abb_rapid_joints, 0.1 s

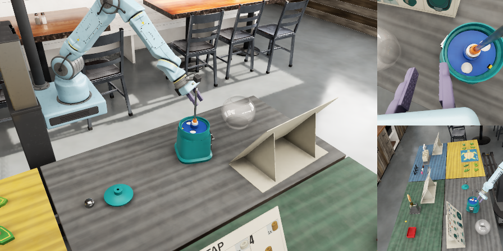R joints 45 35 -12 102 -136 -2 -33, 432 -519 208, 33 -58 -74, -87 -50 0, 36. Torso joints 520. Base. Camera -203 -1424 879, 45 68 -58, 84 -53 3
MoveAbsJ [44.7,35.3,-11.7,102.4,-136.4,-2.0,-33.5], vmax, fine, tool0;
g_MoveTo 36.1;
Set_torso [519.8];
Set_base [0.0,0.0,0.0];

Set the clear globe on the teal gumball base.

MoveAbsJ [41.3,37.2,-11.2,97.6,-136.0,-5.2,-34.5], vmax, fine, tool0;
g_MoveTo 31.2;
Set_base [-0.2,0.0,0.0];
